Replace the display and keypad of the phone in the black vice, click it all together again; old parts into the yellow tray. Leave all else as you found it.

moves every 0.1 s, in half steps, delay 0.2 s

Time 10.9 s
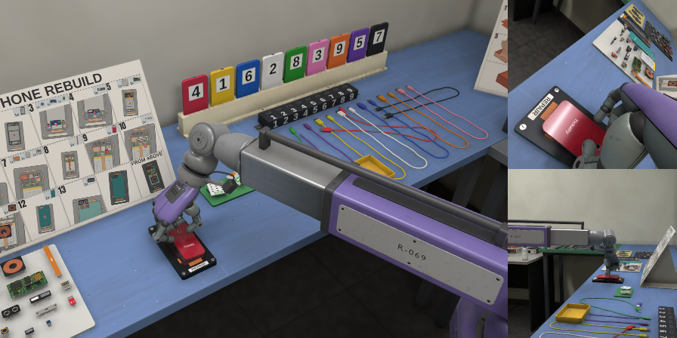C539 R471703440510599506418512444014t517525604i517571606m506536585r491531576l482532566e507649440

R504494502497502508500t499493502i499506500l500501502
R510490505494504517500t498490504i498509503m500500501l500500502
R511486506490506522500t498492504i498508504l500500503
R510488505492504518500t499495503i499505504l500500502
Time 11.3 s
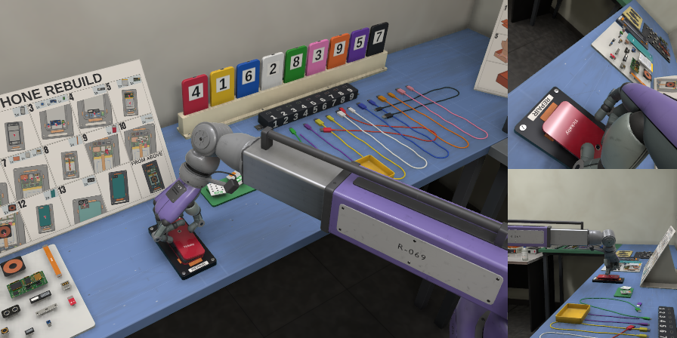C539 R471703440506600505417508445022t517520606i516576606m506537587r491531578l482533568e510650441

R504494502495502510500
hold
hold
hold
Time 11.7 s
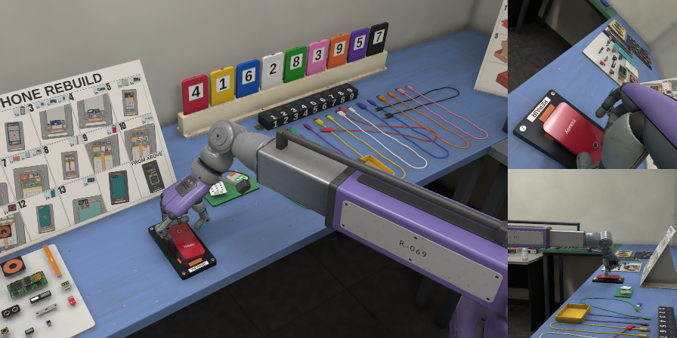C539 R472701440496600500415496447031t515513609i515583610m506536587r491531579l482532570e515651442

hold
R504502502498500504500
R506506503497502511500
R504512502495502510500
R501516499497502506500
R499516499
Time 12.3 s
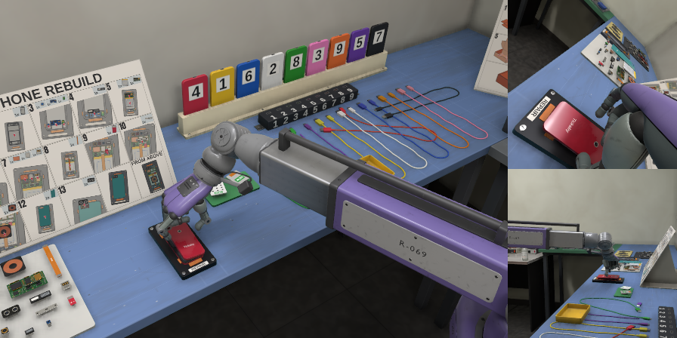C539 R473702441491600498415491448032t515513610i515583610m506536587r491531579l482532570e518653443

R499514499
R500508500
hold
Rt500500499i500499499
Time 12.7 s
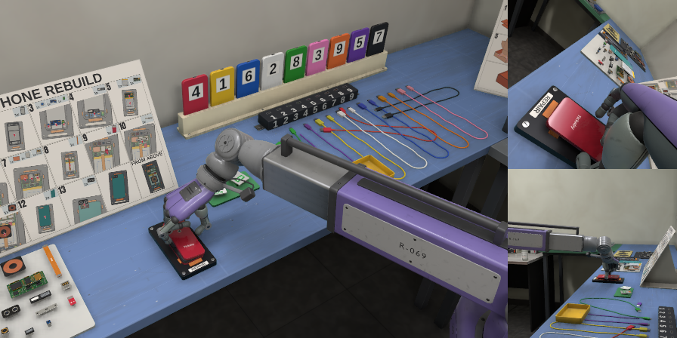C539 R472706441490599497415490448032t515513610i515583610m506536587r491531579l482532570e518656443

Rt501505497i501496495
Rt501508496i501493495
Rt502510496i502491497
Rt501505499i500499500
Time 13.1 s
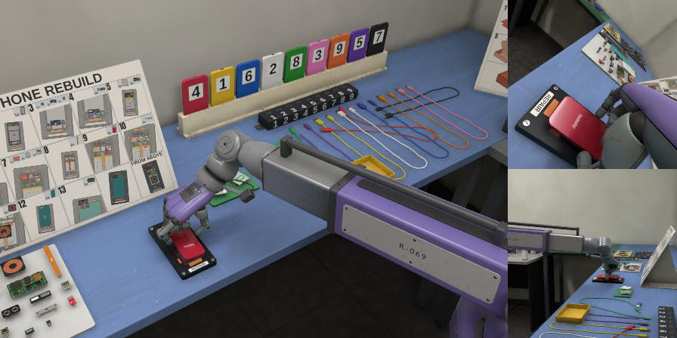C539 R472706441490599497415490448025t516517607i516578607m506536587r491531579l482532570e518656443

Rt500502500i500499499m500499498r500500498l500500499
Ri500498499m500498496r500499496l501499497
Rt500504499i501495498m500498496l501499496
Rt500505498i501494498m500498496r500499496l501499496
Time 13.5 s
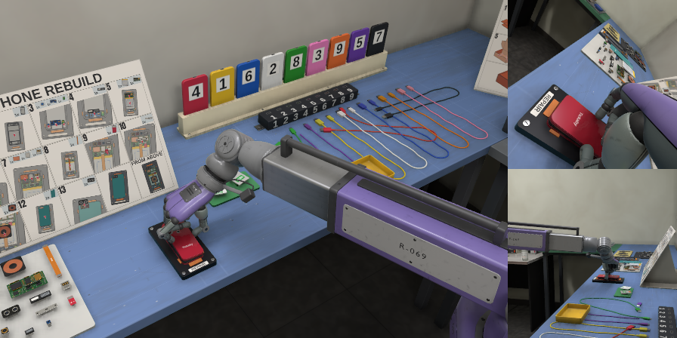C539 R472706441490599497415490448020t517521606i516576606m506535585r491531577l482532569e518656443

Rt501506498m500499496r500499496l501500497
Ri501493498m500499496r500499496l501500497
Rt500507498i501492498m500499496r500499496l501500497
Rt500508497i501491497m500499496r500499496l501500497
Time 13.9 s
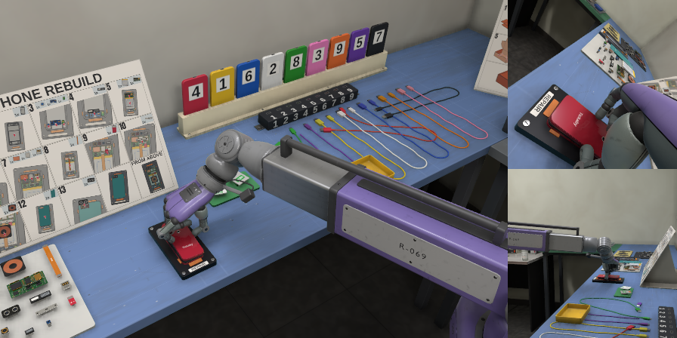C539 R472706441490599497415490448019t517521605i517576605m506533579r491529572l483531563e518656443

Rt500509497m500499496r500499496l501500497
R501496499i502490497m500499496r500499496l501500497
R501492499m501499496r500499496l500500497
R500486500500500497500
R500484500502500493500m500500497r500500497
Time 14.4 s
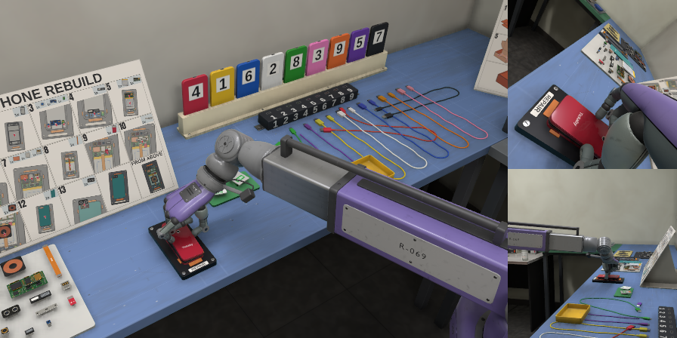C539 R472705440490599498415490448018t517521605i517576606m507532574r492528568l483531558e518655443

R499482499503500489500
R499482499505500485500
R500486500502500487500m500501499r500501497l501500500
R500494500500500494500
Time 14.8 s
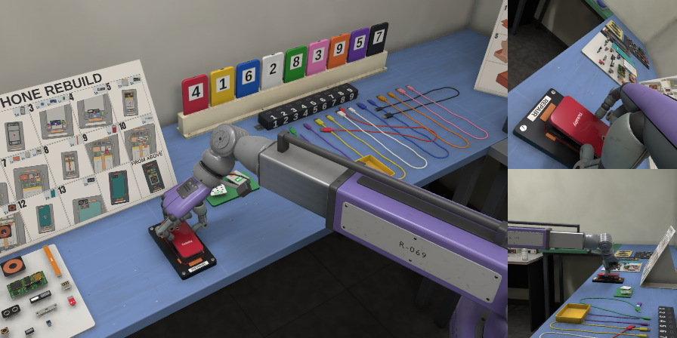C539 R472702440497600500415498448018t517521605i517576606m507532571r492528566l483531557e515651442

hold
hold
R495498494
R482498486
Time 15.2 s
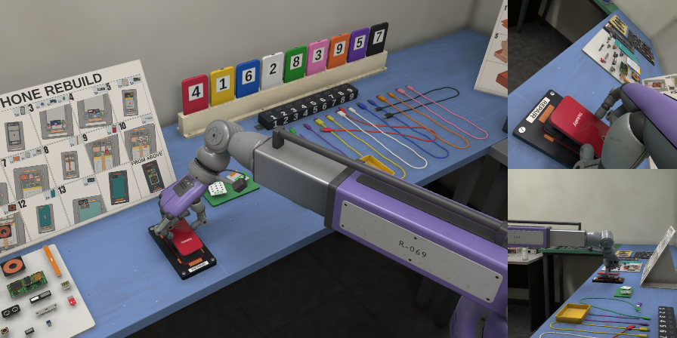C539 R472701441500600500415500448018t517521605i517576606m507533570r492529564l483531557e513650442

R463498474500498500500
R445498464500496503500t501508498i501491497
R430498453498496504500
R422502447498496504500t501507498
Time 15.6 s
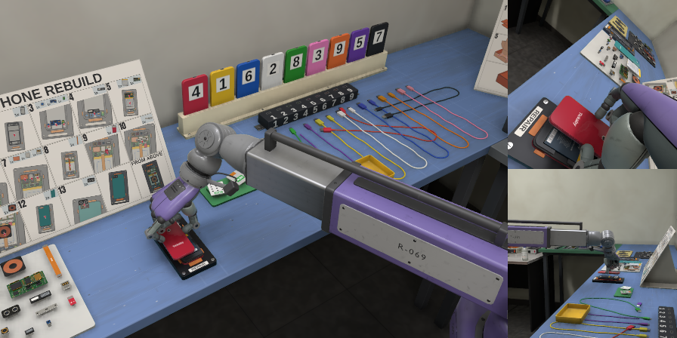C539 R465701436500600500415500447018t517521605i517576606m507533570r492529564l483531557e507650439

R427514450498496504500
R445528461497496503500
R468536477
R488536490
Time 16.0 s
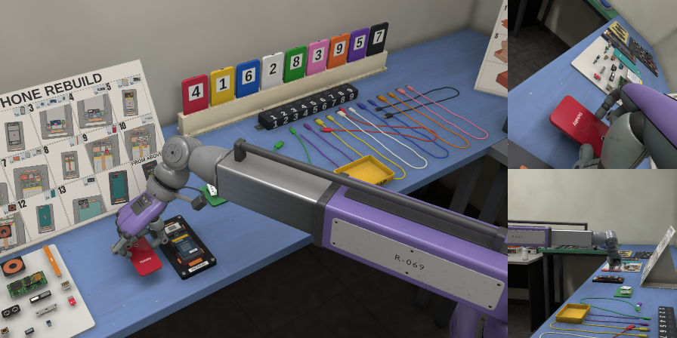C539 R450704426498600498417497444018t518521606i517576606m507533570r492529564l483531557e493653433

R499528499
R503520500t500505498i501494498
R503510500t500502499i500498499r500500499
Rt500499500i500501500r500500499
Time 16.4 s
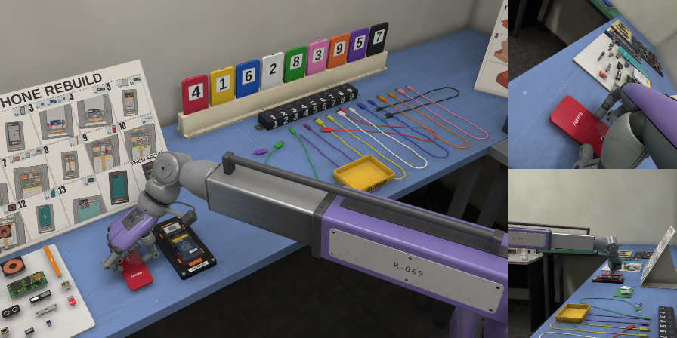C539 R448711425498600498417497444018t518521605i517576605m507533570r492529564l483531557e492659432

Rr499500500
Rt500499501i500502501r499500500
Rt500499501r500500499
Rt499497501i499505502r500500499
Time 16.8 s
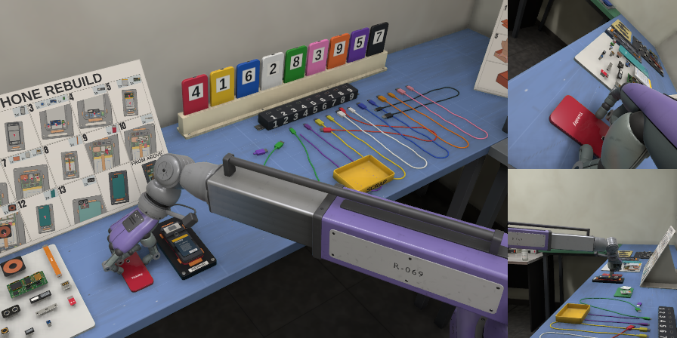C539 R448711425497600498417496444019t518520606i517576605m507533570r492529565l483531557e492659432

Rt499497501i499506503
hold
Ri500503502
R501498501
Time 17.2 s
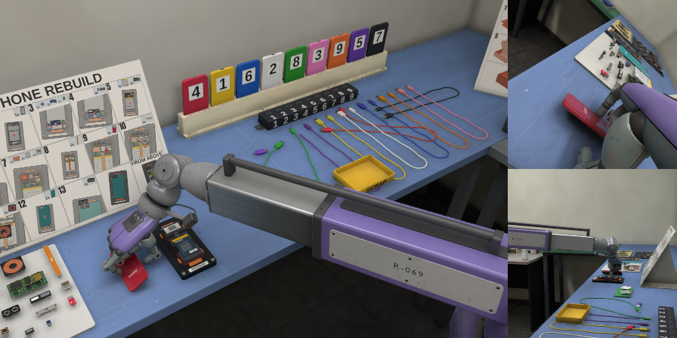C539 R448711425497600498417496444025t517517607i516581607m507533570r492529565l483531557e492659432

R501494501i500501501
R501492501
hold
Rt500499500i500497498m500501506r500500503l500500502
Rm500502509r500499505l499500508
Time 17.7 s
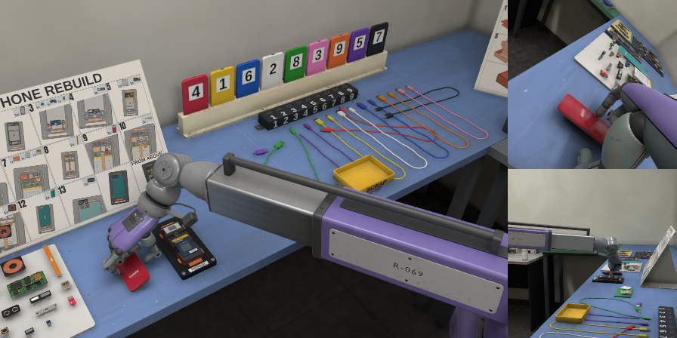C539 R448711425497600498417497444026t517517607i516583608m507533570r492529565l483531557e492659432

Rm500502509r499502509l500500506
R501496499i500499499m500502508l500501509
R501490499m499502507r500501504l500501505
R504480502t500501500m499501506r500502504l499501507
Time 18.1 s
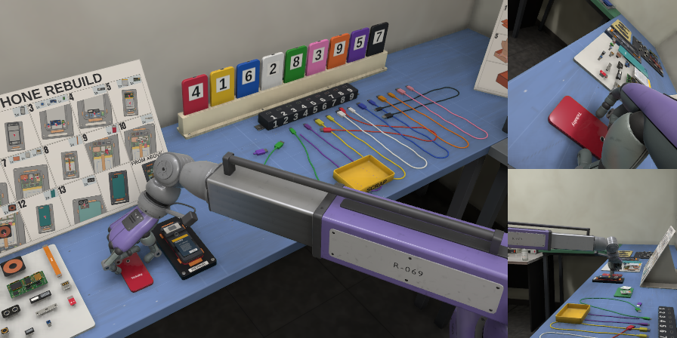C539 R448711425497600498417497444026t517516607i516580606m507535579r492529572l483531563e492658432

R512468508r500501503l500501502
R523460514501500499500l500501502
R544466528505500493500l500501502
R562478538509500489500
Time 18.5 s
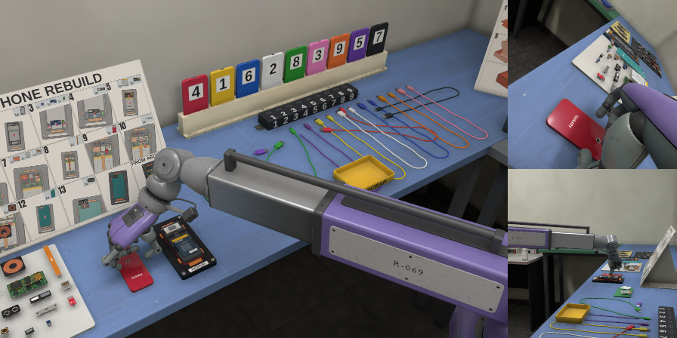C539 R449706426498600498417497444026t517517607i516580606m506536586r491531578l482532569e494654433

R573490544509500486500
R574496546509500486500
R566502540508500488500
R552508531508500490500
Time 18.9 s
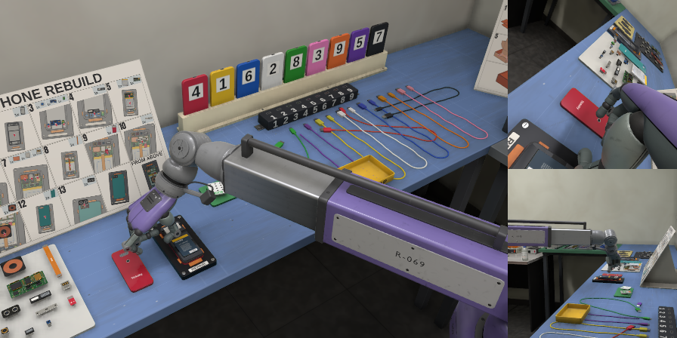C539 R464702435506600504417507444026t517517607i516580606m506536586r491531578l482533570e503649437

R530514518505500493500
R514516509
R503516503
R501514501
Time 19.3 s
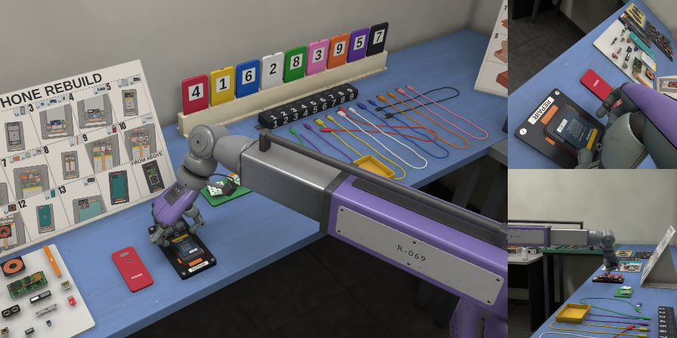C539 R471704439511599507418513445026t517517607i516580606m506536586r491531578l482533570e507650439

R501508499
hold
hold
Rt500502499i500498499
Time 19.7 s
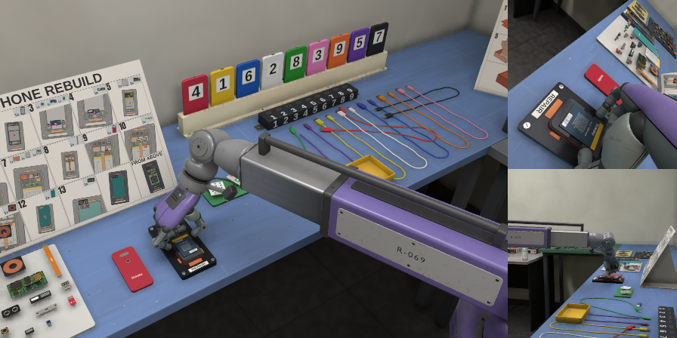C539 R472707439511599507418513445026t517517607i516580606m506536586r491531578l482533570e507652439

Rt500505497i500495499
Rt501507497i501492499
Rt501509498i501490500
Rt500501500i500499499
Rt500503499i501497498m500500498r500500497l501499499
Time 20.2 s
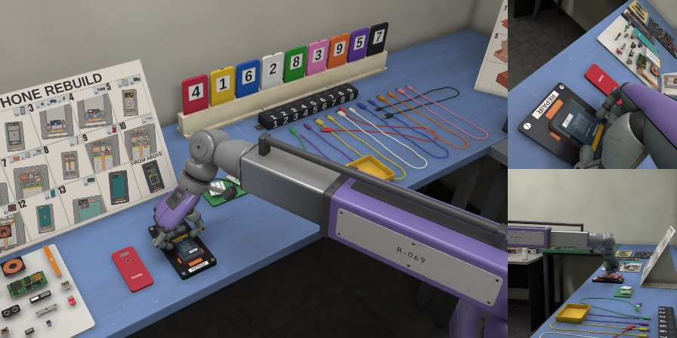C539 R472707439511599507418513445018t517522604i517575605m506536586r491531578l482533570e507652439

Rt500504499i501496498m501499497r500499496l501499497
Rt500506498i501493498m501498496r500499496l501499496
Rt500506498m500498496r500499496l501499497
Rt501507498i501492498m500499496r500499496l501500497
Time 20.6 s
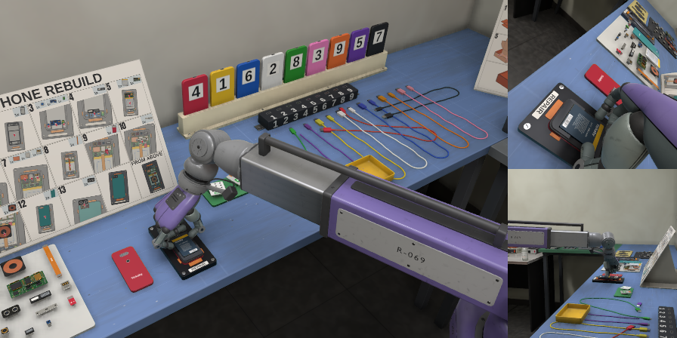C539 R472707439511599507418513445016t517523605i517574605m507535583r492531575l482531567e507652439

Rt500508497i501492498m500499497r500499496l501500497
Rt500509497i501491498m500500497r500499496l501500497
Rm500500497r500500496
Rt501510496i502490497m500500497l501500498
R501500501t501511496i502489497m500499497r500500497
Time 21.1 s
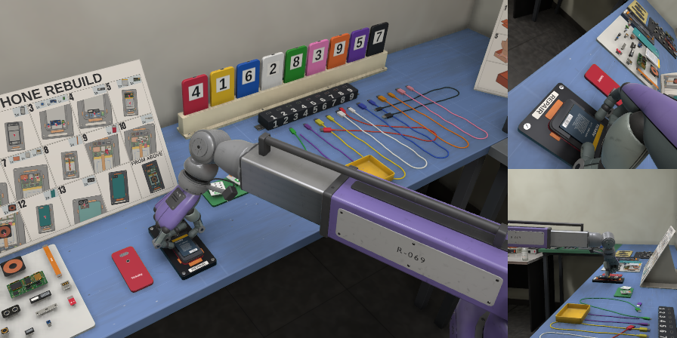C539 R472707439511599507418513445015t517523605i517573605m507534577r492529570l483531562e507652439

Rt501512495i502489496r500500497l501500499
Ri502488496m500500498r500500497l501500499
Rt501513495i502487495m500500498r500500497l501500499
Rt501514495m500500498r500500497l501500499
Ri502486495m500500498r500500497l501500499
Rt501515494i502485494m500500498r499500497l501500499
Rt501516494m500500498
Rm500500498r499500497l500500499
hold
Rr500500498
Rm500500499l501500500
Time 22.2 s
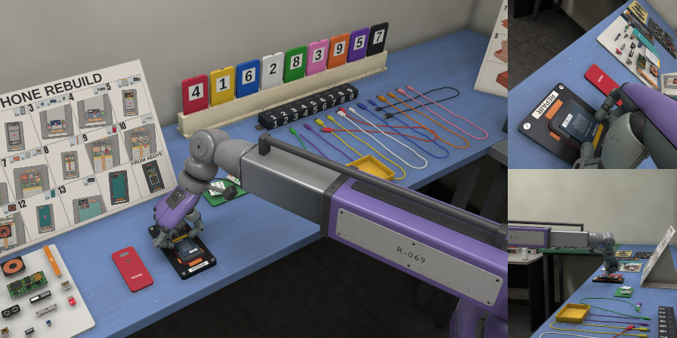C539 R472707439511599507418513445014t517524605i517573605m507533570r492529564l482531557e507652439

hold
hold
Rt501516493
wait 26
R501498501i502485495
hold
R501496501
hold
R501494501
R501492501
R500490500i503484494
R500488500
R500490500
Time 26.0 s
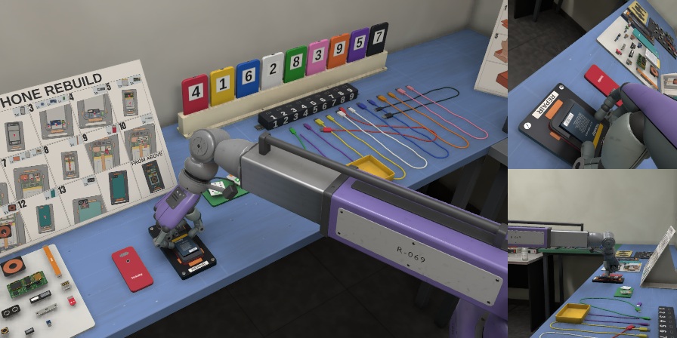C539 R472706439511599507418514445014t517525604i517574606m507533570r492529564l482531557e507651439

R501490499i502485493
R501492499t501515495i503483492
R497494497t501515496i501493498
R496496496t500499501i498509505m500502512r499501510l500501510
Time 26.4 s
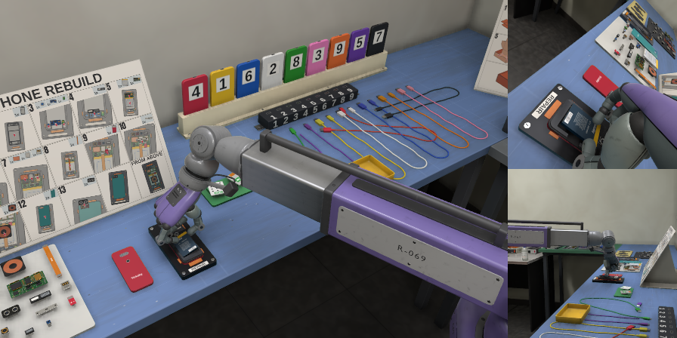C539 R472704440511599508418513445002t518529602i519559600m507533570r492529564l482531557e508650440

R496496496t500498501
R496494496t500497501
R499490499t500499501r500501503
R499488499i500501501m500501503r500501503l500501502
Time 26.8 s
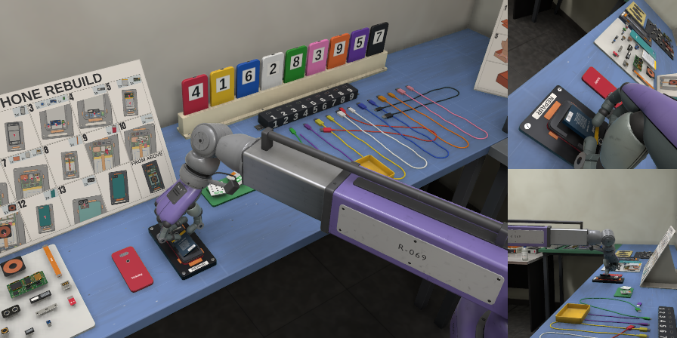C539 R472703439511599507418513445006t518528603i518565604m507534581r491530573l482531565e507649439

R501488499t500500501r500501503l500501502
R503490500t500501500m500501503l500501502
Rm499501503l500500503
Rr500500501
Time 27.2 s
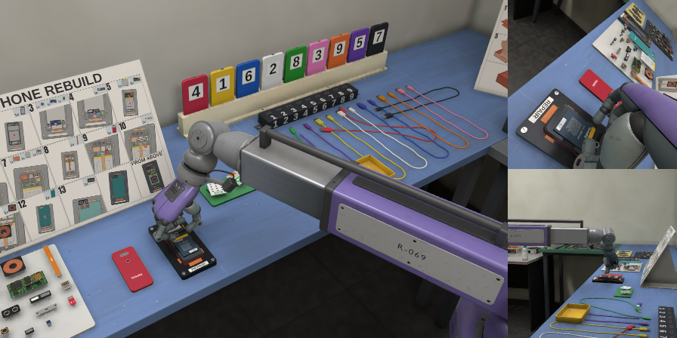C539 R472701439511599507418513445008t518528604i518567605m507535584r491531577l482532568e507647439

hold
R500500500t500498500i500502500
R500508500t499495500i499505500
R500514500t499492502i499508500
R500510500t498490503i498510500
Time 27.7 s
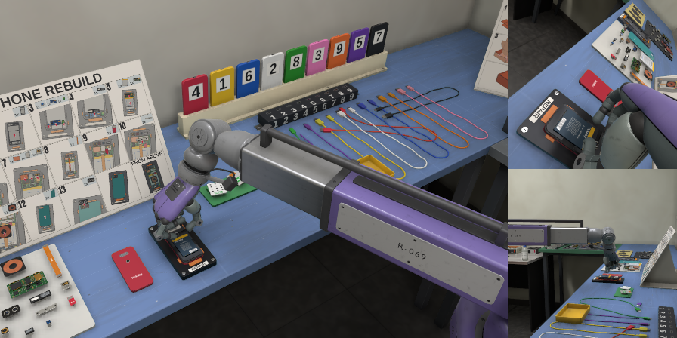C539 R471701439511599507418513445009t518528604i518568605m506536586r491531578l482532570e507647439

hold
hold
R503498500i500502500
Rt500499500
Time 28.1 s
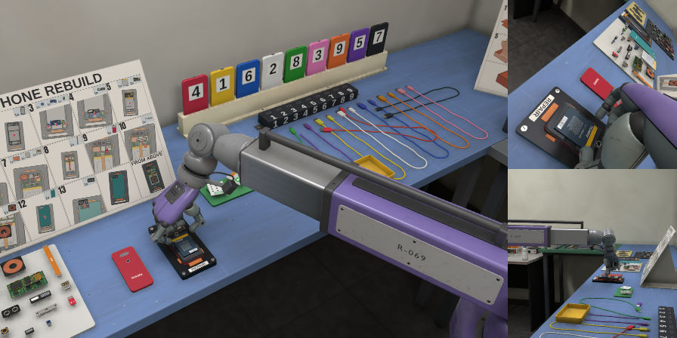C539 R471703439511599507418513445025t516518607i516578605m506536587r491531578l482532570e507649439

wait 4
R500500500
R500508500
R500516500
R503518500
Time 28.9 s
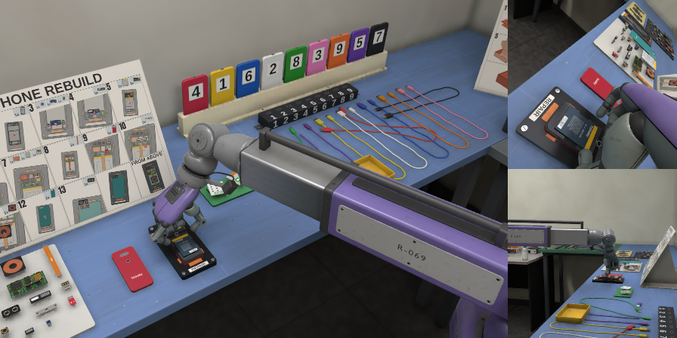C539 R471704439511599507418513445026t516516607i516580605m506536587r491531578l482532570e507649439

R503516500
hold
R500502500
hold
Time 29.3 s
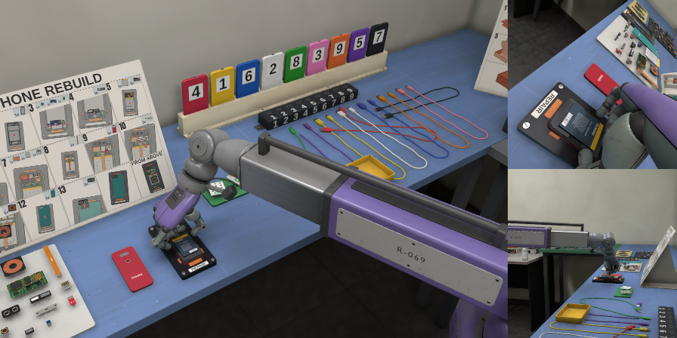C539 R471707439511599507418513445026t516516607i516580605m506536587r491531578l482532570e507652439

Rt501503499i500496500
Rt501506497i501493500
Rt501509497i501490500
Rt501509499i501495500
Rt500506499i501494498m501499499r500500498l501500499
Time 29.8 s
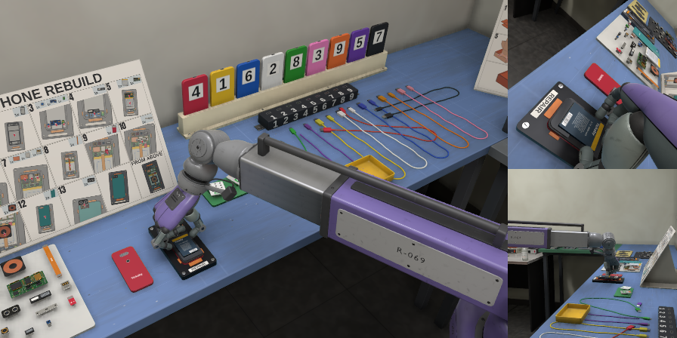C539 R471707440511599507418513445021t517520606i517575606m506536587r491531578l482532570e507652439

Rt501512497i502488495m501498496r500499496l501499497
Rt501517494i502484492l502499496
Ri502485493m500498496r500499496l502499496
Rt501518493i502485494m500498496r500499496l502500496
Rm500498496r500499496l501500496
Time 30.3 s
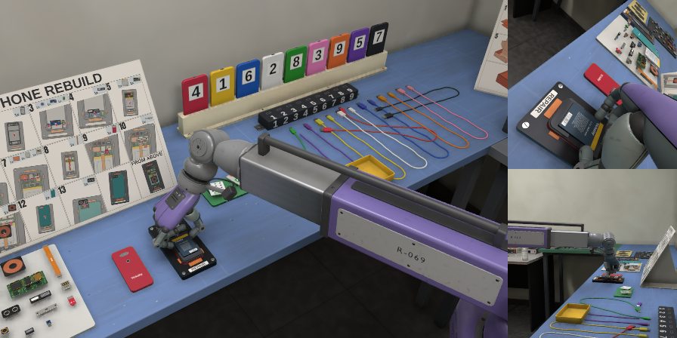C539 R471707439511599507418513445019t516520607i517573604m507534583r492530575l483531567e507652439

Rm500499496r500499496l501499496
Rm500499496r500499496l500499496
Ri503485494m500499496r500499496
Rm500499496r500499496
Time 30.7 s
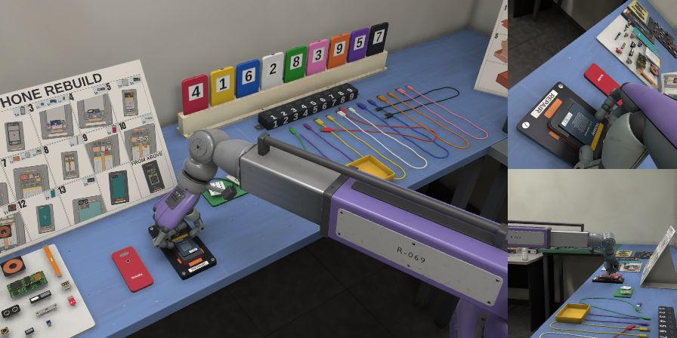C539 R471707440511599507418513445018t516520607i517573604m507532578r492529571l484530561e507652439

Rm500500496r500499496l501501498
hold
R501498499
Rm500501498r500500497l500501500
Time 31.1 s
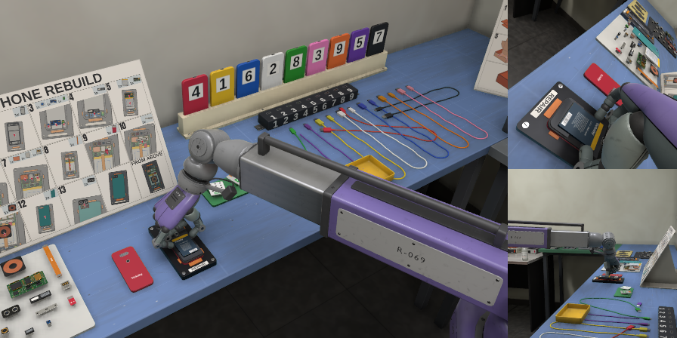C539 R471707440511599507418513445017t517520607i518573605m507532572r492528566l484531557e507652439

R501496499
R501494499
R501492499
R501492499
R501490499
R501486499
R501486499
R501492501
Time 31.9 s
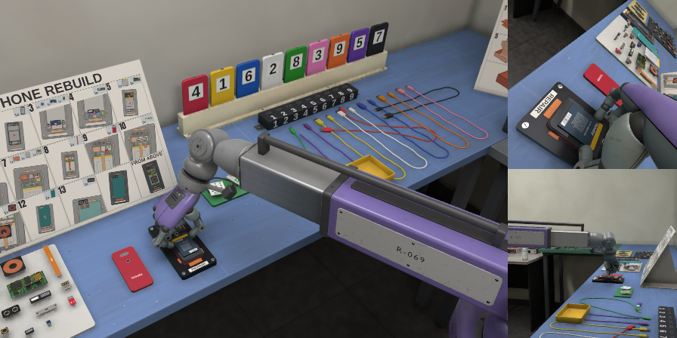C539 R471706440511599507418513445017t517520607i518573605m507533571r492528565l483531557e507651439

R501494501
R503494500
R501492499
R501490499
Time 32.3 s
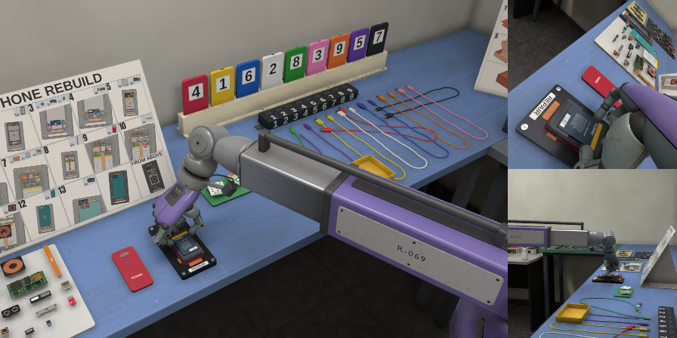C539 R471705440511599507418513445017t517521607i518573605m507533571r492528565l483531557e507650439

R500490500
R501488501
R503486500
R503488500
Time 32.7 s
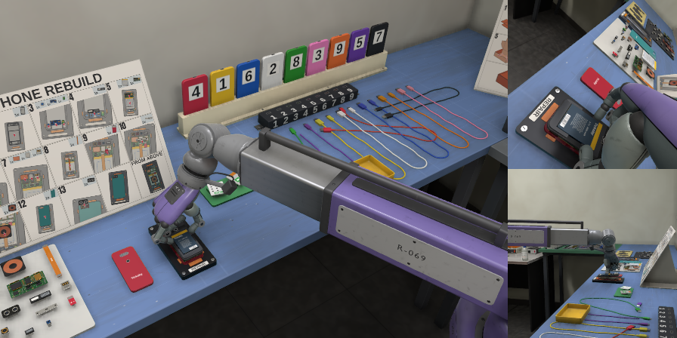C539 R471703439511599507418513445017t517521607i518573605m507533571r492528565l483531557e507648439

hold
hold
hold
R510498505499500501500t501515494i501487495m500500499r500501498
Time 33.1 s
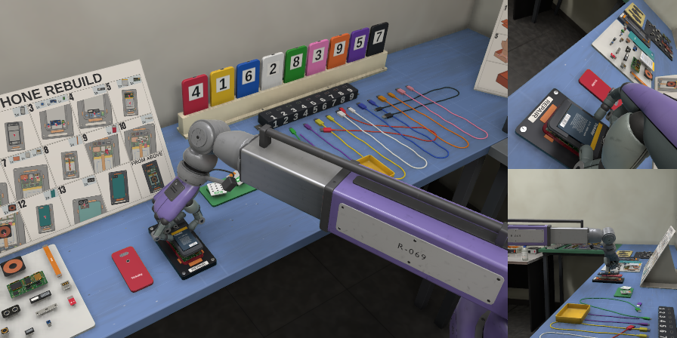C539 R471701440511599507418513445017t517521607i518573605m507533571r492528565l483531557e507647439

R521498511t501514494i501488496
R540498520496500501500t501513495i501489496
R557498529493502504500t501512495
R570500539490502504500i501489496
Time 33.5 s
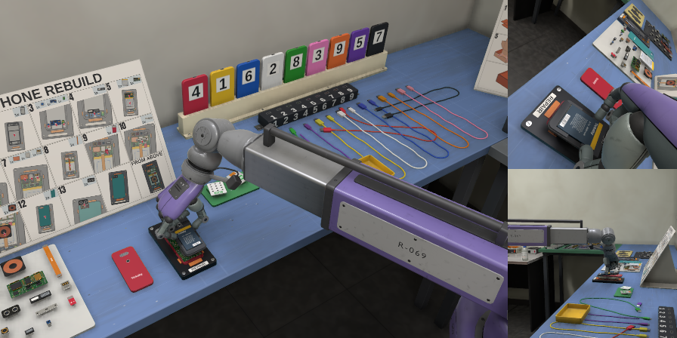C539 R475701442510599506418512445017t517521606i517574605m507533570r492528565l483531557e511647442

R575506540490502504500t501511496i502490496
R562520533493502501500
R543532523496500501500
R521534511t500510496
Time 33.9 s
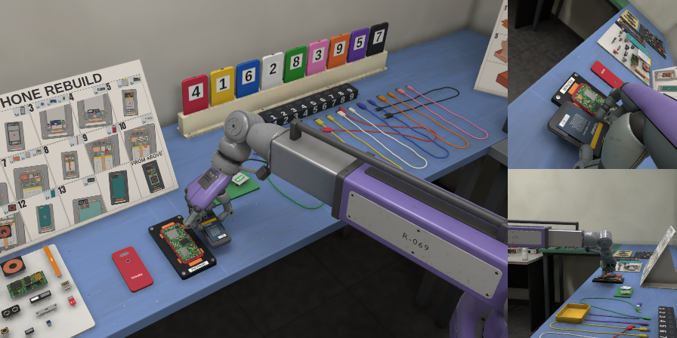C539 R489703449507600499416506445017t517521606i517574605m507533570r492528565l483531557e525650450

R508528503
R501520499
R500516500t500507498i500493498
Rt500503499i500497499r500500499l500499500
